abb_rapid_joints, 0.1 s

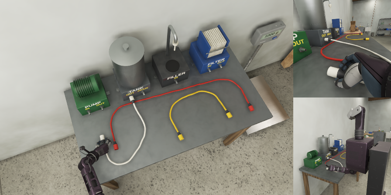R joints 13 2 -15 75 -51 -63 129, 559 -207 18, 70 -3 -72, 6 -99 9, 31, tips 13 18 104, 20 61 105, 5 62 105, -8 34 55, -18 33 50. Torso joints 801. Base. Camera 129 -424 1488, 40 -7 -91, -23 -97 -3
MoveAbsJ [13.4,1.9,-14.7,75.2,-50.8,-63.4,129.4], vmax, fine, tool0;
g_MoveTo 30.7;
Set_thumb [13.0,18.3,103.6];
Set_index [19.9,61.3,104.8];
Set_middle [5.2,61.9,104.7];
Set_ring [-8.5,33.7,54.8];
Set_little [-18.0,33.0,49.6];
Set_torso [801.1];
Set_base [0.0,0.0,0.0];

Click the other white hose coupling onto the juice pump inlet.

MoveAbsJ [14.5,2.4,-15.6,72.9,-50.4,-63.0,131.0], vmax, fine, tool0;
g_MoveTo 25.8;
Set_thumb [13.0,20.3,104.6];
Set_index [19.9,57.3,105.8];
Set_middle [5.2,58.8,105.0];
Set_ring [-8.5,33.8,56.2];
Set_little [-17.8,33.0,49.4];
Set_base [0.0,-0.1,0.0];
